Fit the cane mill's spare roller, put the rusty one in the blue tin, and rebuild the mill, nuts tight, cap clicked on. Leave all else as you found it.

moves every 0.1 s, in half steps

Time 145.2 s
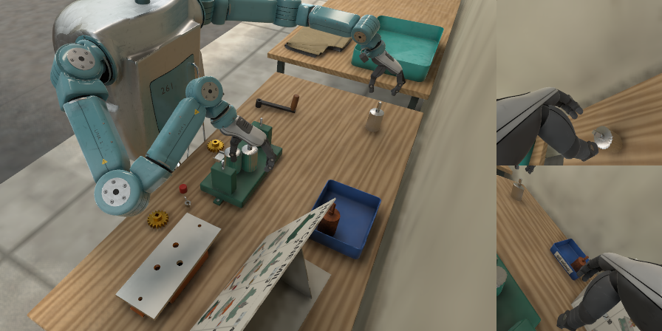C544 R499654409501600500596499471076t515501625i522592626m504593626e434639368 L616659506500600500401500515058t515490624i522417626m505416625e532611552

R440482416501502503500
R449482405
R454480403499502502500
R454480403500504500500
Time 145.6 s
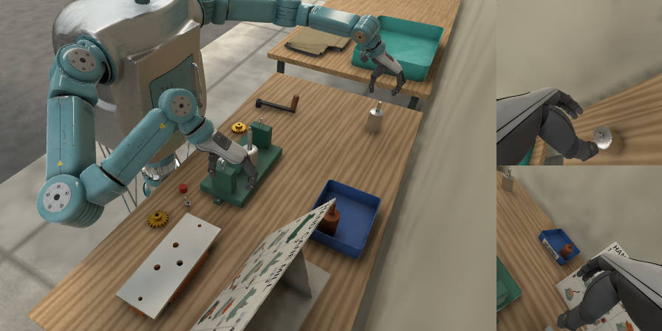C544 R488650389500600500595500470076t515501625i522592626m504593626e413633358 L616659506500600500401500515058t515490624i522417626m505416625e532611552

R454480403500504500500
R454478403
R454478403500502500500
R457480411500504500500
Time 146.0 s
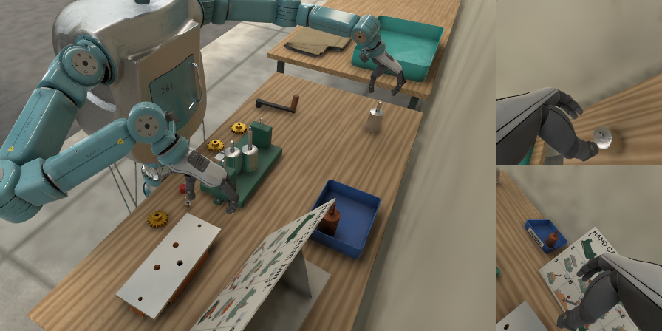C544 R478645368501600500595499468076t515501625i522592626m504593626e391620353 L616659506500600500401500515058t515490624i522417626m505416625e532611552

R463484422
R476488444
R488494476
hold
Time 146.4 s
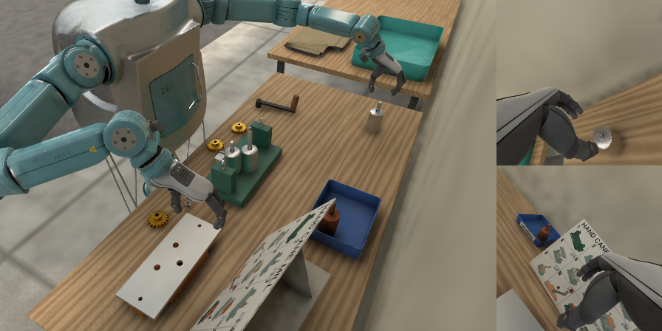C544 R474643358501600500594500467076t515501625i522592626m504593626e380610353 L616659506500600500401500515058t515490624i522417626m505416625e532611552

hold
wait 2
R501502498
R501504498
hold
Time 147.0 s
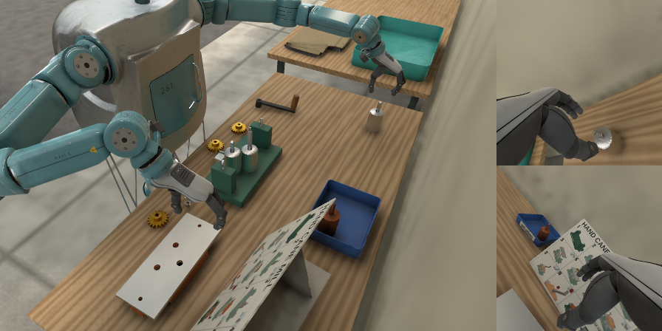C544 R474643358501600500594500467076t515501625i522592626m504593626e380610353 L616659506500600500401500515058t515490624i522417626m505416625e532611552

hold
hold
L502508501500486500500t500502500i499497500m500498500
L502516501500470500500
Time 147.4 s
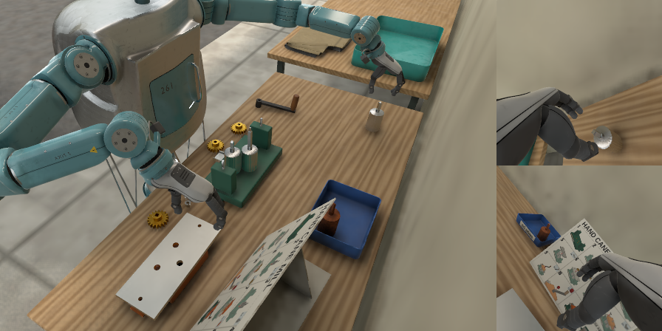C544 R474643358500600500594500467076t515501625i522592626m504593626e380610353 L616660506500600500400500507060t515491624i521415626m504416625e533611552

L500520500500464500500i500498500
L502520501500464500500
L502520501500466500500
L502520501500466500500
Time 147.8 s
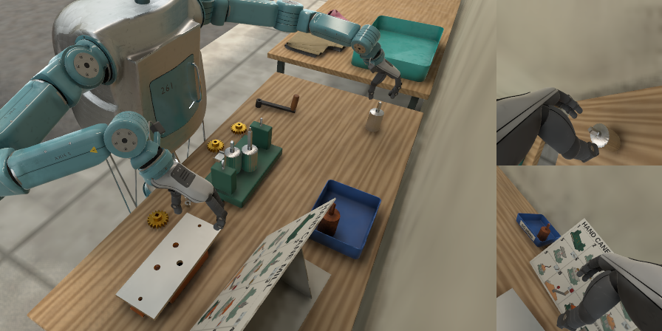C544 R474643358500600500594500467076t515501625i522592626m504593626e380610353 L617665507500600500402500481062t515492624i521414626m504415625e533613547

L502520501500464500500
L502520501502464501500
L500520500502466501500
L501520498500466500500
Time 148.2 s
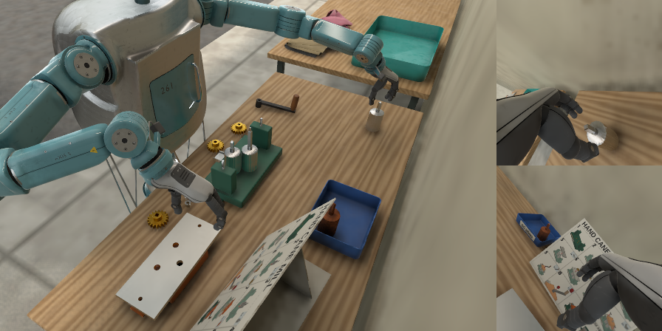C544 R474643358500600500594500467076t515501625i522592626m504593626e380610353 L617668507500600500409500459062t515492624i521414626m504415625e534615539

L502524501500470500500
L502526501500476500500
L500534500
L500538500501496498500
